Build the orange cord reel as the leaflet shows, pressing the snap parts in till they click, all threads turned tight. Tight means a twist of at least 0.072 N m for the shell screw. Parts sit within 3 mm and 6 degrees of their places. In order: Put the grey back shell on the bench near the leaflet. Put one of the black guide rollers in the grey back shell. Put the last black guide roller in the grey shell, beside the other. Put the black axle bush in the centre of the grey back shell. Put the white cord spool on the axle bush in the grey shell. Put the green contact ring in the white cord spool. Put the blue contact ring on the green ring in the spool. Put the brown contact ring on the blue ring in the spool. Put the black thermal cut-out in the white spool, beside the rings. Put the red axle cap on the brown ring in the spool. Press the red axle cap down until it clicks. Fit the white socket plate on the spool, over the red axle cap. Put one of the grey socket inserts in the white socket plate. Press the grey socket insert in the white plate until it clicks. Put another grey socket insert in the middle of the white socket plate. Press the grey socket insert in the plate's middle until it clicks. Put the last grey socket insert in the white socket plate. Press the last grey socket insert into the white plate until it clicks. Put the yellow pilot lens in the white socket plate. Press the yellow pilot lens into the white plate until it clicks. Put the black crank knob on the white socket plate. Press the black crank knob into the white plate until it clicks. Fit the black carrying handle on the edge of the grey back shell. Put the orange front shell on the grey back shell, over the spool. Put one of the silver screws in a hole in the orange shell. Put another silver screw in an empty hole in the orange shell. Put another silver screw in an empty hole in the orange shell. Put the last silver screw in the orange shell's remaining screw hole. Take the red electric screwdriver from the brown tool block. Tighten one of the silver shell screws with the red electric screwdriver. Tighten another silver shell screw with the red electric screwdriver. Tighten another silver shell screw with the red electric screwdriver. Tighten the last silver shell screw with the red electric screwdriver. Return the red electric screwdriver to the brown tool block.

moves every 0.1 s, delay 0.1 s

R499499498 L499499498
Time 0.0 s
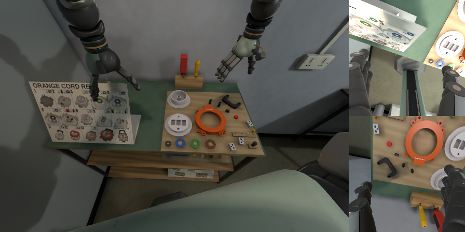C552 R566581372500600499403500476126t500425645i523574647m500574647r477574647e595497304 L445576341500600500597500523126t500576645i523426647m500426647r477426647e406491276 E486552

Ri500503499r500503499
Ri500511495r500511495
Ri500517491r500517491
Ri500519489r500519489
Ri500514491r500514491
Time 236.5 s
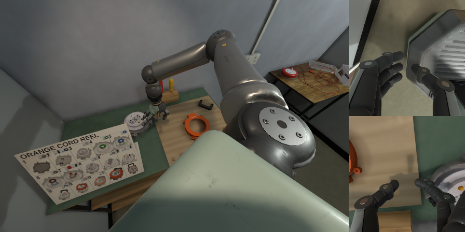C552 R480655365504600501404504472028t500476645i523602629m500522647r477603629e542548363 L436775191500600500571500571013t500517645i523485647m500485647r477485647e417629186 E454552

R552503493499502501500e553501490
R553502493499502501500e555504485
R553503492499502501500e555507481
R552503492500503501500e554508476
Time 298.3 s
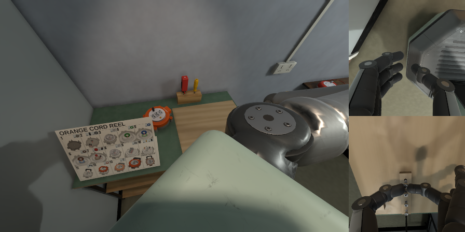C552 R603675348499600503474497596002t500488629i523587641m500508631r477588640e619545300 L435775191500600500571500571013t500517645i523485647m500485647r477485647e416629186 E454552

R483484503500501500500r500496502
R471486506e499502504
R459490509500502500500r500496502
R453493511r500496502
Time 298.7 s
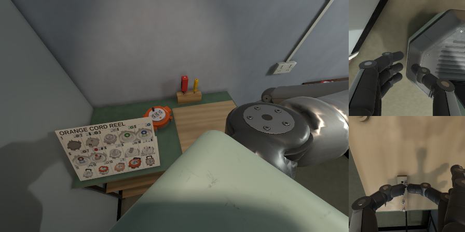C552 R595668350499600503475497597002t500488629i523582644m500508631r477585642e619543300 L435775192500600500571500571013t500517645i523485647m500485647r477485647e416629186 E454552

R450495512500502500500
R448495512499503500500r500496502
R449495512499503500500
R449495512500502500500e483513535
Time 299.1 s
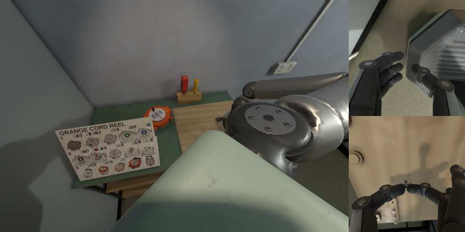C552 R574666355499600502478498598002t500488629i523582644m500508631r477582644e615546312 L435775191500600500571500571013t500517645i523485647m500485647r477485647e416629186 E454552

R449495511500502500500
R449495511500502500500
R449495511500502500500
R448495512501502500500
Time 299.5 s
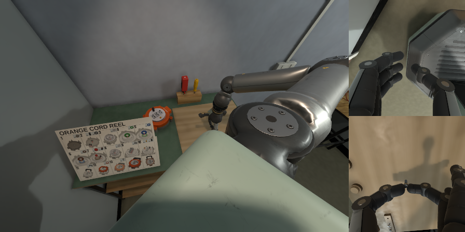C552 R552664360500600502482498598002t500488629i523582644m500508631r477580645e606551328 L435775191500600500571500571013t500517645i523485647m500485647r477485647e416629186 E454552

R450495511500502500500
R450495511500503500500
R449495511
R450495511500502500500
